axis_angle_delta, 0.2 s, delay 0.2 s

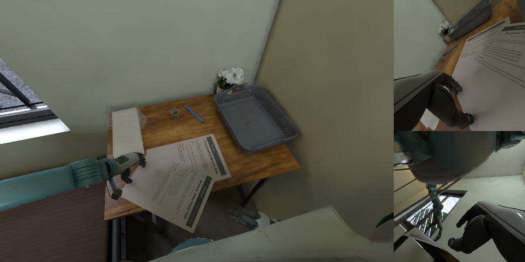R 211 -157 35, 59 75 -31, 19 24 95, 17, tips 15 24 124, 15 69 125, 6 43 74. L 447 134 15, 1 0 -100, -75 66 -1, 58, tips 14 -10 124, 21 -82 126, 4 -84 126. Camera 127 -19 641, 58 -15 -80, -26 -97 0

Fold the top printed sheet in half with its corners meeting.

right position: 0.0 0.0 0.0; gripper: 1.7; thumb: 0.0 0.1 0.0; index: 0.0 0.0 0.0; middle: 0.0 0.0 0.0
left position: -0.2 0.1 1.3; rotation: 0.46 0.89 0.03 0.6; gripper: 7.4; thumb: 0.1 1.2 0.1; index: 0.0 -1.2 0.1; middle: 0.0 -1.3 0.0
